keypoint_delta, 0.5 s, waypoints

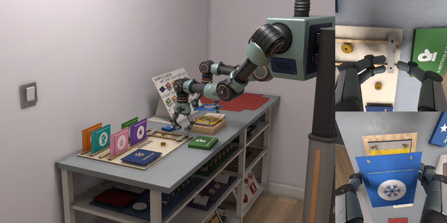R 215 621 2326, 0 100 0, -88 0 47, 114, tips 0 -67 146, 12 64 147, -12 65 146. L 75 680 2129, 0 100 0, 88 0 -47, 20, tips 0 19 130, 12 -18 131, -12 -18 131. Base. Camera 741, 0 26 96, 100 0 0

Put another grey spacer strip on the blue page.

R500512487473506504500496492t500512502i500489502m500489502 L499523498504501500495501504t500500500i500500500m500500500 B500500500
